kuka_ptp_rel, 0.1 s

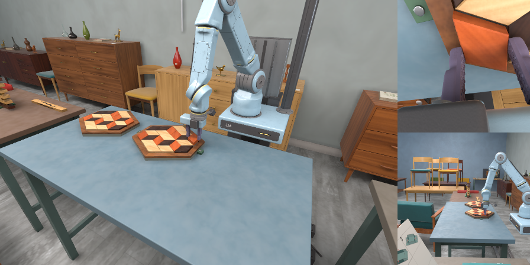R joints 22 34 6 133 -19 16 -5, 411 -106 49, 0 0 -100, 0 -100 0, 41. Torso joints 539. Base. Camera 1046 224 469, -78 -40 -49, -47 88 2

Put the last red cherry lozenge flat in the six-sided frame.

PTP_REL {A1 -0.09, A2 0.40, A3 -0.16, A4 -0.15, A5 0.00, A6 -0.31, A7 0.10}
GRIP(32.0)
